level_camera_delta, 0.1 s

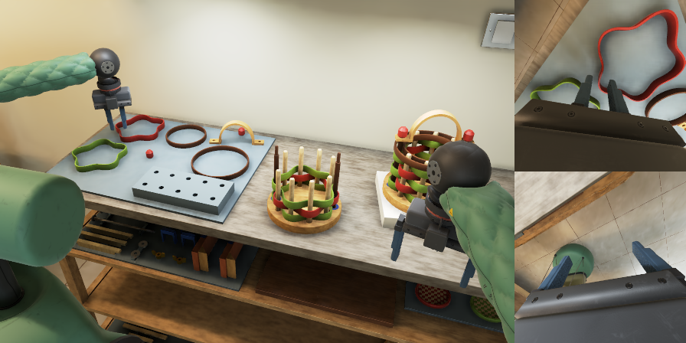R 300 579 540, 0 100 0, 85 0 -53, 110. L -460 661 1238, 0 100 0, 97 0 24, 28. Camera 718, -1 57 82, 100 1 0

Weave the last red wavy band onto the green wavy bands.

R500500500500500500500 L501500499500500500500
